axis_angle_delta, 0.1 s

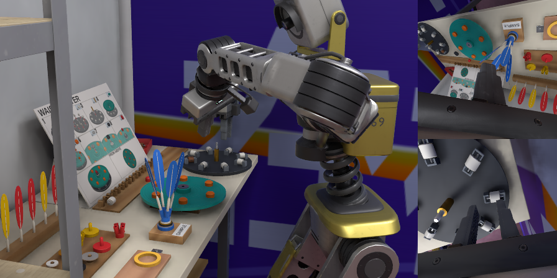R 164 -585 83, 0 0 -100, -52 -86 0, 28. L 310 99 292, 6 -57 -82, 77 55 -33, 0. Base. Camera 416 1164 582, -10 -95 -28, -99 11 1

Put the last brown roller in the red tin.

right position: 3.7 2.3 1.8; rotation: 0.00 0.04 1.00 11.5; gripper: 3.1
left position: 0.0 0.0 0.0
base: 0.0 0.0 0.0
